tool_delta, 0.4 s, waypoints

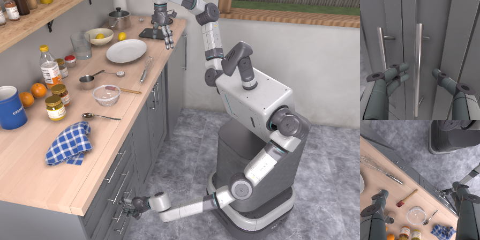R -89 592 1392, 0 100 0, 54 0 -84, 126, tips 0 -75 146, 12 74 147, -12 74 147. L -288 1272 916, -86 48 19, -47 -88 10, 45, tips 0 33 146, 12 -29 147, -12 -29 147. Camera 1312, 0 61 79, 100 0 0

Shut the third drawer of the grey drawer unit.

R500500500 L500505512500500500498t500498500i500499500m500500500
